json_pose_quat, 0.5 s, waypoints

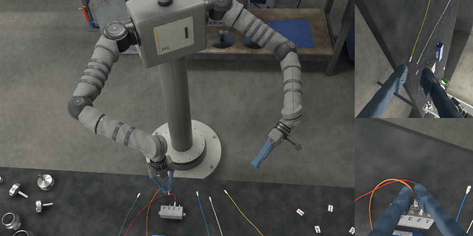R 631 -261 50, 25 0 -97, -1 100 0, 2. L 691 117 92, 34 -80 -50, 26 -43 86, 24. Camera 1297 -350 1442, -57 15 -81, 35 93 -8
{"right": {"position": [0.631, -0.261, 0.050], "rotation": [0.127, -0.004, 0.992, 0.000], "gripper": 0.002}, "left": {"position": [0.691, 0.117, 0.092], "rotation": [0.493, 0.842, 0.204, 0.080], "gripper": 0.024}}

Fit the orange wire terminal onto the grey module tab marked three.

{"right": {"position": [0.660, -0.258, 0.030], "rotation": [0.165, 0.223, 0.960, -0.037], "gripper": 0.000}, "left": {"rotation": [0.494, 0.842, 0.200, 0.078]}}
